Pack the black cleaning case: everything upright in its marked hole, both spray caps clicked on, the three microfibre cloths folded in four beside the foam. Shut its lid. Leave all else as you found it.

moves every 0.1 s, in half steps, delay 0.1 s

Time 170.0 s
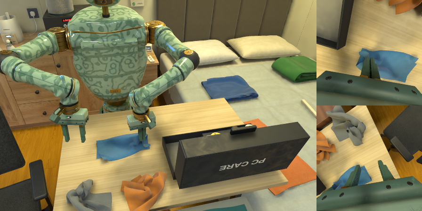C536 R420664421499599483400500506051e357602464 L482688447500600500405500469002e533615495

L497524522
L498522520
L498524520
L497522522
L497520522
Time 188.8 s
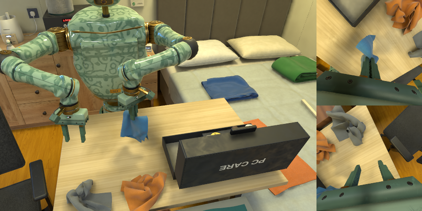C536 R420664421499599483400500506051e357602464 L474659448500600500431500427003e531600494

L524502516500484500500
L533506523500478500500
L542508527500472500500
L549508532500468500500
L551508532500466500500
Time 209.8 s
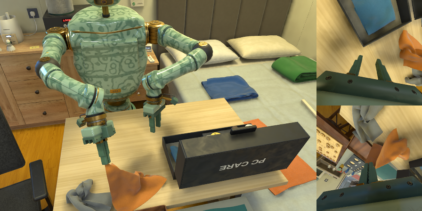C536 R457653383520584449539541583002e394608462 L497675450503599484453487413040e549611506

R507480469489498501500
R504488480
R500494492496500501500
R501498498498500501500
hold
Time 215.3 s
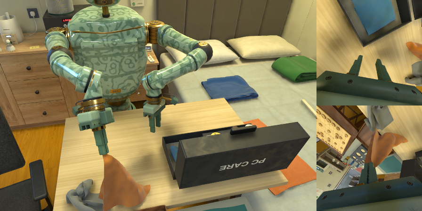C536 R459635377520581444537546581002e406599466 L497675450503599484453487413040e549611506

hold
hold
hold
hold
hold
hold
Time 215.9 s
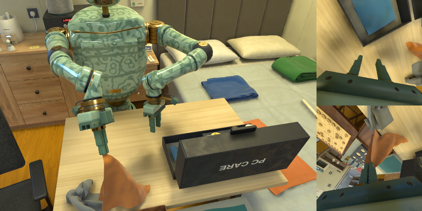C536 R459635377520581444537546581002e406599466 L497675450503599484453487413040e549611506

hold
hold
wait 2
R498492506502500501500 L501498504501500502500
R497486510 L500496508502496507500
R497474518506502500500 L497494516504492514500
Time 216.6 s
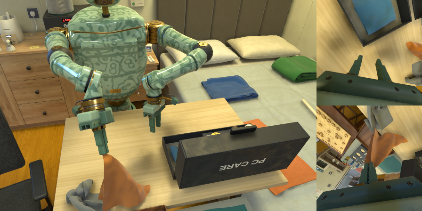C536 R459634377520581445537546581002e406598466 L497675450503599484453487413040e550611506

R492466525509504498500 L497492522507490519500
R492458533511504499500 L498490527508486523500
R491454537513504500500 L498490529509484526500
R492456541515504500500 L497488530510484528500
R493460544516504501500 L497488530510484528500
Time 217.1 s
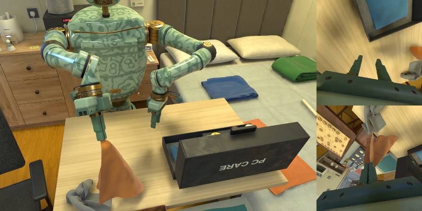C536 R457625384519585451540539583002e401592466 L496673456486598489466485407040e556614513

R489468549516506501500 L497488530510484528500
R489474555516506501500 L497486530510486528500
R488480559516508501500 L498486529512486529500
R490482562517508499500 L498486529512484529500
R491484564519508499500 L497486530510484528500
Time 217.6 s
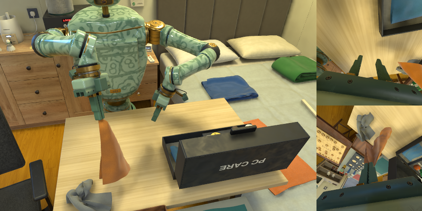C536 R454617398515592463545527585002e395584466 L495670464461592494484487402040e563619523

R491484564519508499500 L496486528510484528500
R491484564518508501500e479490502 L496486528510484528500
R490484560518508501500 L498486527510484528500
R492488554516508501500 L499486525509486526500
R494488548515506500500 L498488520508488521500
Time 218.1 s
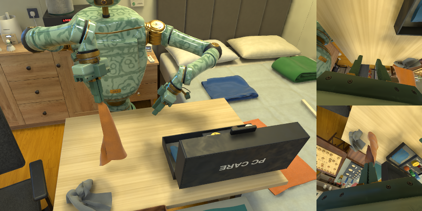C536 R451612416512597479552512585002e386579467 L494666472437577494504496400040e569624537

R495490536511504499500 L499492516506492514500
R496494520506504500500 L499494510503496509500
R497496510
R499498504
hold
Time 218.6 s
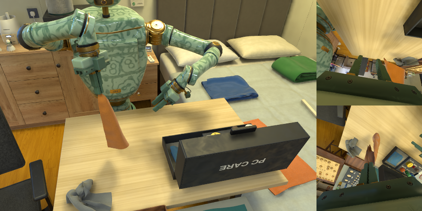C536 R450610422511598485555506583002e385578467 L494664475429571493510500400040e570624541

hold
hold
hold
hold
L498500501
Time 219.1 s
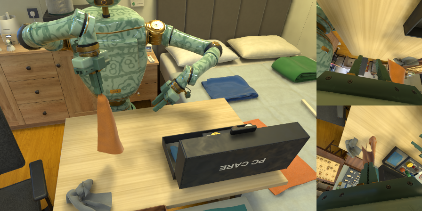C536 R450610422511598485555506583002e385578467 L494664475430571493510500400040e570624541

hold
hold
L499498502
hold
hold
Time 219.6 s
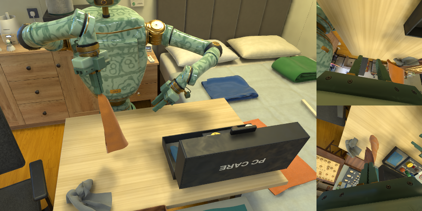C536 R450610422511598485555506583002e385578467 L494664475430571493510500400040e570624541

hold
hold
hold
hold
hold
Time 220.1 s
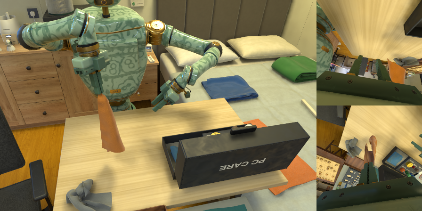C536 R450610422511598485555506583002e385578467 L494664475430571493510500400040e570624541

hold
hold
hold
hold
hold
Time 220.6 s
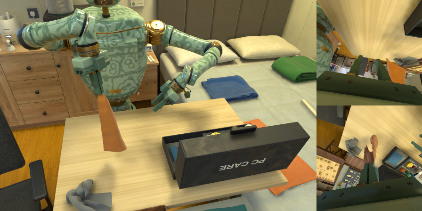C536 R450610422511598485555506583002e385578467 L494664475430571493510500400040e570624541

hold
hold
hold
hold
hold
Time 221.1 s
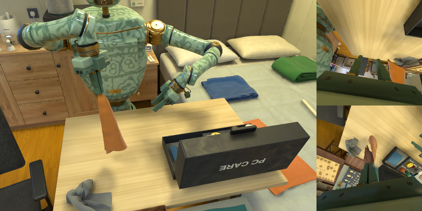C536 R450610422511598485555506583002e385578467 L494664475430571493510500400040e570624541

hold
hold
hold
hold
hold
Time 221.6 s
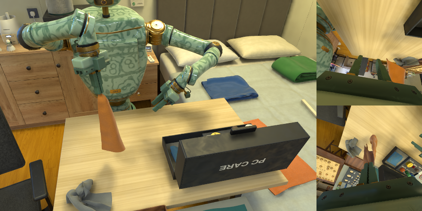C536 R450610422511598485555506583002e385578467 L494664475430571493510500400040e570624541

hold
hold
hold
hold
hold
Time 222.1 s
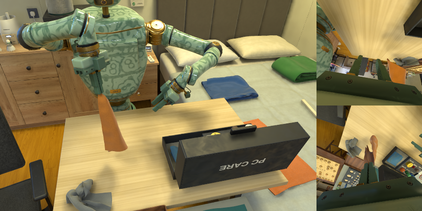C536 R450610422511598485555506583002e385578467 L494664475430571493510500400040e570624541

hold
hold
hold
hold
hold
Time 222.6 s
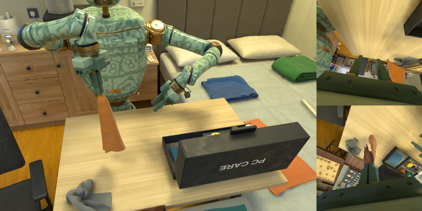C536 R450610422511598485555506583002e385578467 L494664475430571493510500400040e570624541

hold
hold
hold
hold
hold
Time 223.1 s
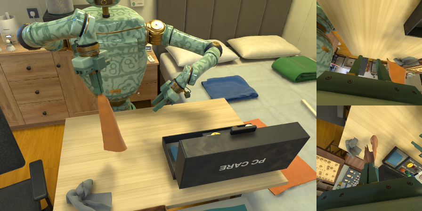C536 R450610422511598485555506583002e385578467 L494664475430571493510500400040e570624541

hold
hold
hold
hold
hold
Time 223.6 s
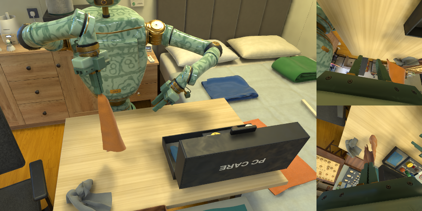C536 R450610422511598485555506583002e385578467 L494664475430571493510500400040e570624541

hold
hold
hold
hold
hold
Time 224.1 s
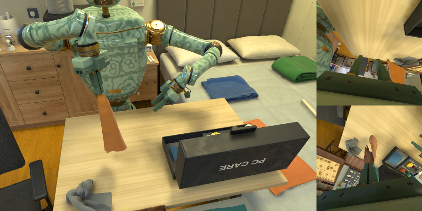C536 R450610422511598485555506583002e385578467 L494664475430571493510500400040e570624541

hold
hold
hold
hold
hold
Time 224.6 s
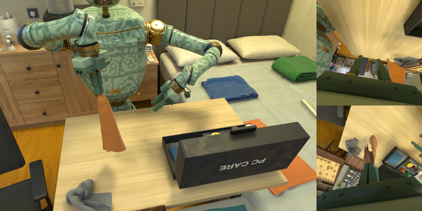C536 R450610422511598485555506583002e385578467 L494664475430571493510500400040e570624541

hold
hold
hold
hold
R499498502500496500500
R499498502500490500500
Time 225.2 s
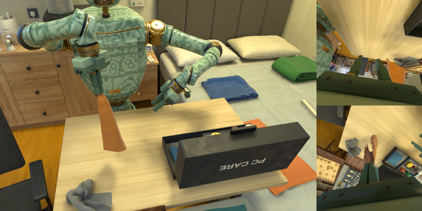C536 R450610422511598485555506583002e385578467 L494664475430571493510500400040e570624541

R500500500499484502500
R502500501499476504500
R501498502496470505500
R501498502496466507500
R501498502498466506500
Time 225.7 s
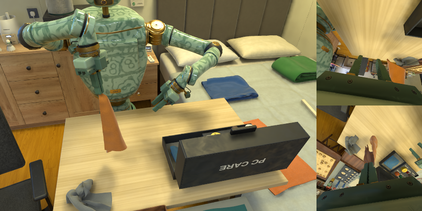C536 R450610422512598486538509592002e385577467 L494664475430571493510500400040e570624541

R501498502498464506500
R501500502498464508500
R501500502496464507500
R502498501496464505500
R500498500498464506500
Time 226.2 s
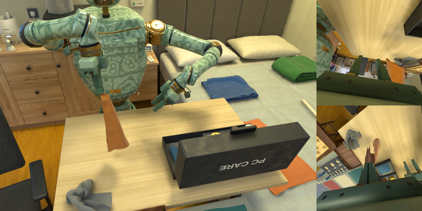C536 R451611423510599487505513599002e387576468 L494664475430571493510500400040e570624541

R499498502498466506500
R501498502496464507500
R502498501496464507500
R502500501498466506500
R499500502498466506500
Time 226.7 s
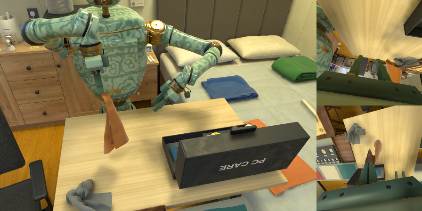C536 R451610423508599487470515594002e389575469 L494664475430571493510500400040e570624541

R499498502498464506500
R501498502498464506500
R501498502499464504500
R502498501499464504500
R500498500499464504500
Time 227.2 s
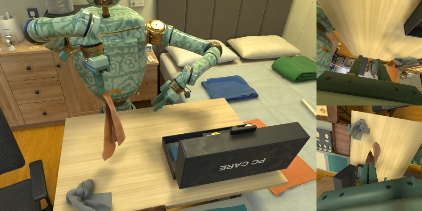C536 R451610423508599489439514578002e390574470 L494664475430571493510500400040e570624541

R501500502498464506500
R501500502498464506500
R501498502499464504500
R500498500499466504500
R500500500499466504500
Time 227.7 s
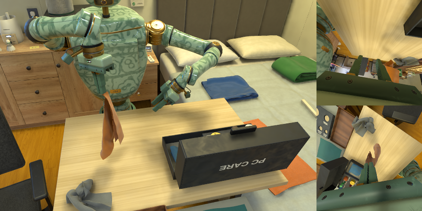C536 R452610423507599490416511553002e391573470 L494664475430571493510500400040e570624541

R501500502498464506500
R501498502498464506500
R501498502501464504500
R501498502501468504500
R500500500499474504500
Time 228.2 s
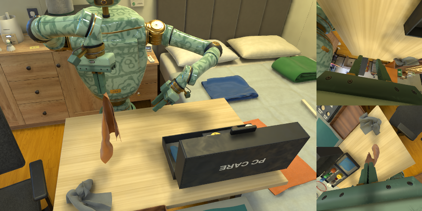C536 R452610423506599492403508521002e394573471 L494664475430571493510500400040e570624541

R500498500499480502500
R499498502499488502500
hold
R499498502500498500500
hold
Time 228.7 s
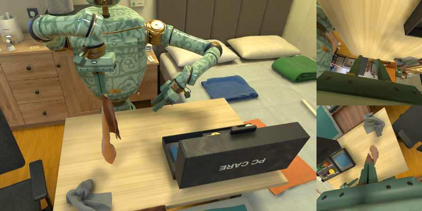C536 R452610423505600492400505506002e395572471 L494664475430571493510500400040e570624541

R499500502
hold
hold
hold
hold
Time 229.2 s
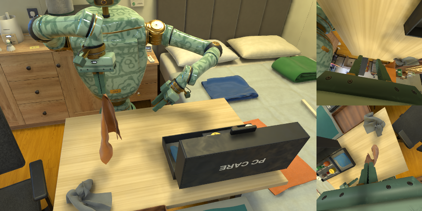C536 R452611423505600492400506505002e394572471 L494664475430571493510500400040e570624541

hold
hold
hold
hold
hold
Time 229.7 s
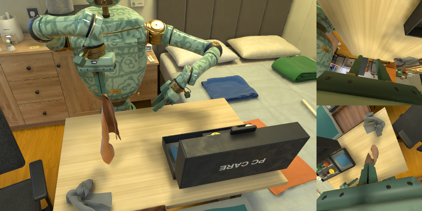C536 R452611423505600492400506506002e394572471 L494664475430571493510500400040e570624541

hold
hold
R500498506500498500500
R503496511500496500500 L498498499499502502500
R504496520500492500500 L498494499500506506500
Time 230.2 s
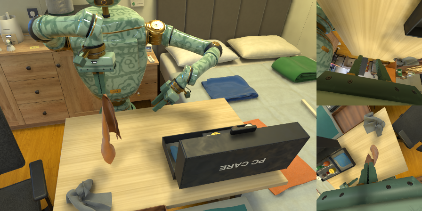C536 R452611423505600492400505505002e394572471 L494664475430571493510500400040e570624541

R506496529500488500500 L496492499502508507500
R508494536502486501500 L495492496502510507500
R511494541502484499500 L495492496500512508500
R510496543502482499500 L497492497501512511500
R510494543502482501500e488500498 L494490498501512511500
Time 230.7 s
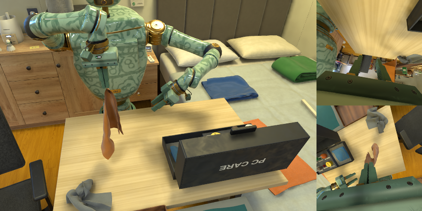C536 R455609431506600493400506494002e391570472 L493663474425566500501501400040e569626538

R510494543502484501500 L495490496502510509500
R510496543502484499500 L495492496502510509500
R511496541502482499500 L495492496502512509500
R511494541500482500500 L495492496502512509497
R510494543500484500500 L494492498501512511500
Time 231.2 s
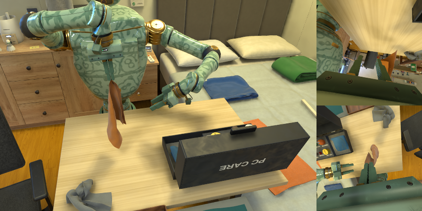C536 R458608444508600496403507476002e388569472 L492660473419558510489502401038e566627533

R510494543502484501500 L496492499501512511500
R510494543502482499500 L497490497502512509500
R510494543502482499500 L497490497502512509500
R509494540502484501500 L495492496502510509500
R510494543502484501500 L497492497502510509500
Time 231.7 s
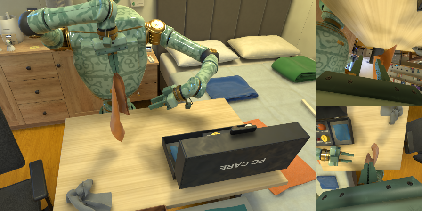C536 R460607454508600498408507462002e387568472 L491658472416550520479502402037e564628529

R510496543502482501500 L497490497502512509500
R511496541502482499500 L495490496500512508500
R509494538502484499500 L495492496500510508500
R507496533500488500500 L498494499502508507500
R505496525500492500500 L498496499501506504500
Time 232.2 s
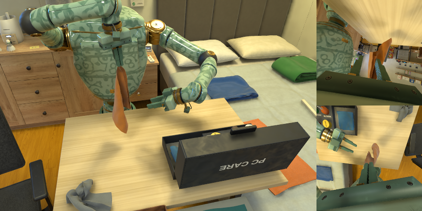C536 R463606465509600501415508448002e388567473 L490656471414543529469501405037e560629524

R502498513500494500500 L498498499499504504500
R500498506 L500498500499502502500
hold
hold
hold
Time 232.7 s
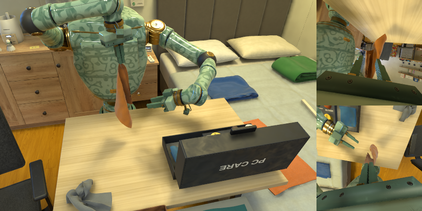C536 R463605469508600501417508444002e389566473 L490655470414540532465500406037e559629522

hold
hold
hold
hold
hold
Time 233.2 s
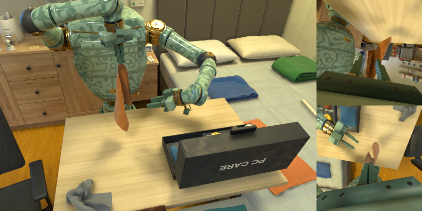C536 R463605469508600501417508445002e389566473 L490655471414540532465500406037e559629522

hold
hold
hold
hold
hold
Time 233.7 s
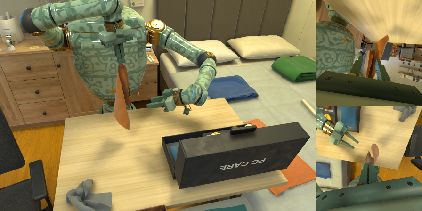C536 R463605469508600501417508445002e389566473 L490655471414540532465500406037e559629522

hold
hold
hold
hold
hold
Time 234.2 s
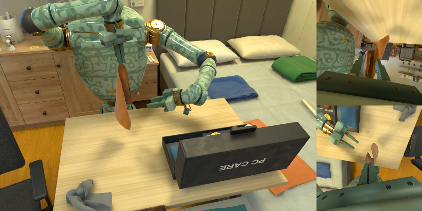C536 R463605469508600501417508445002e388566473 L490655471414540532465500406037e559629522

hold
hold
hold
hold
hold
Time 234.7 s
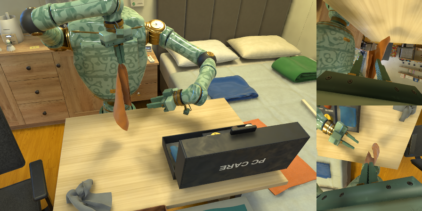C536 R463605469508600501417508445002e388566473 L490655471414540532465500406037e559629522

hold
hold
hold
hold
hold
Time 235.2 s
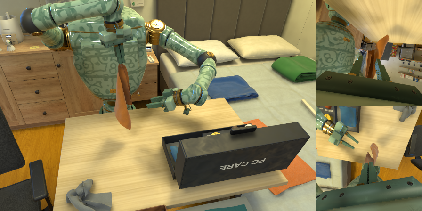C536 R463605469508600501417508445002e389566473 L490655471414540532465500406037e559629522

hold
hold
hold
hold
hold
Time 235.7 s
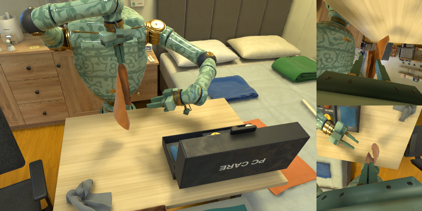C536 R463605469508600501417508445002e389566473 L490655471414540532465500406037e559629522

hold
hold
hold
hold
L495500503502500501497
L490502505501500502494
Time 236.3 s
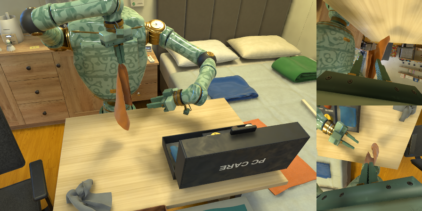C536 R463605469508600501417508445002e389566473 L490655471414540532465500406037e559630522

L483504509501500504500
L475504513502500507496
L468504515503500509500
L466506517505500510496
L464506516505500512500
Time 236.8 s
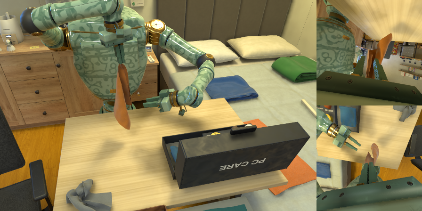C536 R463605469508600501417508445002e389566473 L484657473412535533465500406027e559633523

L464506516503500511497
L468506515503500509500
L473504515502500507500
L480504511503500505500
L488502507
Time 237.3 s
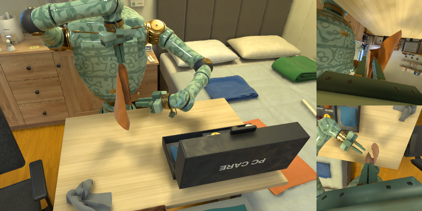C536 R463605469508600501417508445002e389566473 L474658477409525534465500406020e556639523

L495500503501500502500
hold
hold
hold
hold
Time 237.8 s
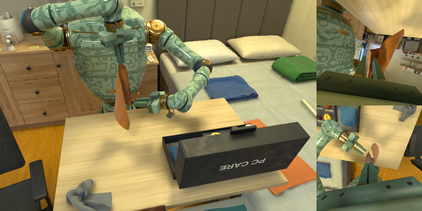C536 R463605469508600501417508445002e389566473 L473659478409524534465500406020e556640523

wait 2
L497500503
L494500505
L493502504
L488502505
L483504507
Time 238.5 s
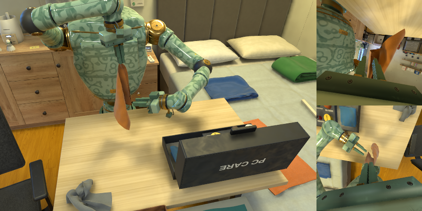C536 R463605469508600501417508445002e388566473 L473659478409524534465501406020e556640523

L481504509
L481504509
L483504509
L483504507
L486502506
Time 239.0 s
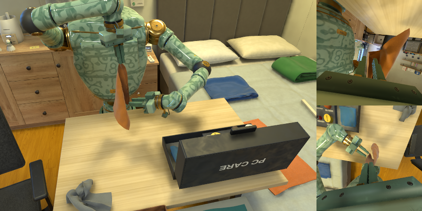C536 R463605469508600501417508445002e389566473 L468660480409524534465500406020e555642523

L490502505
L495500503
L498500501
hold
hold
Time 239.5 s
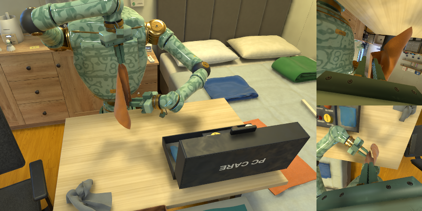C536 R463605469508600501417508445002e389566473 L465661481409524534465500406020e554643523

hold
hold
hold
hold
hold
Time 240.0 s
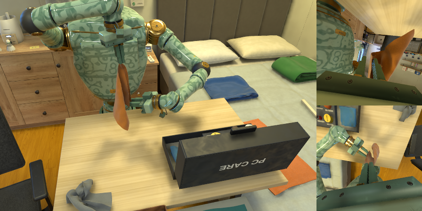C536 R463605469508600501417508445002e388566473 L465661481409524534465500406020e554643523

hold
hold
hold
hold
hold
